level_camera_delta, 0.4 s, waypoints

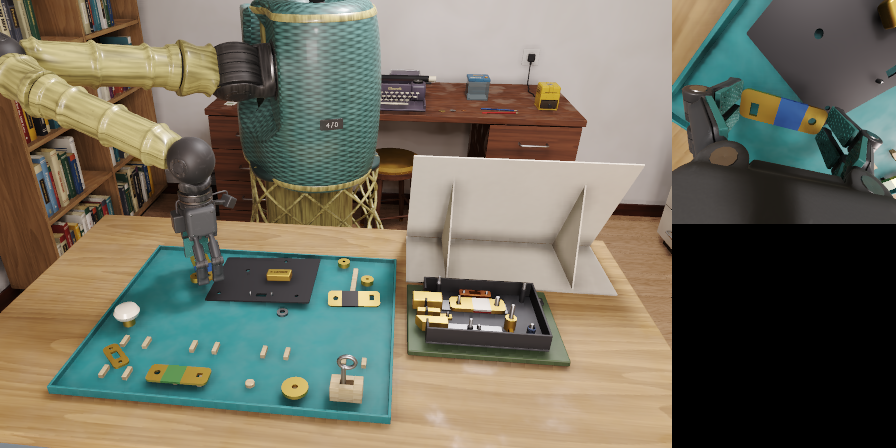R -273 599 932, -2 100 0, 44 1 -90, 101. Base. Camera 641, 0 48 88, 100 0 0

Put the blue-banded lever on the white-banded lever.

R645485465500471499484 B500500500
